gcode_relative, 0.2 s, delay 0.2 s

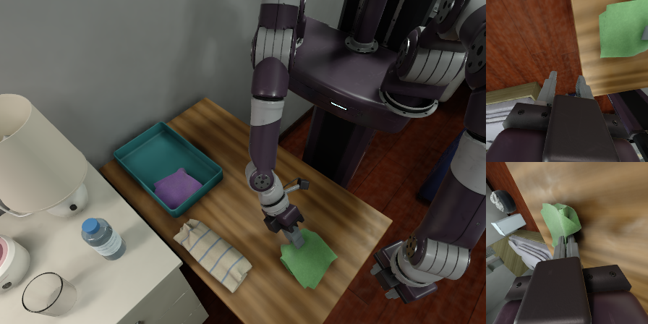R 404 169 46, 0 60 -80, -8 -80 -60, 6. L 386 373 141, -10 -1 -100, -42 -91 5, 40. Base. Camera 706 275 790, -43 -42 -80, -68 73 -2

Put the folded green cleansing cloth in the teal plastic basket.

T1 G91 G1 X2.6 Y-9.4 Z19.3 A-5.4 B1.1 C-2.0 S3.1
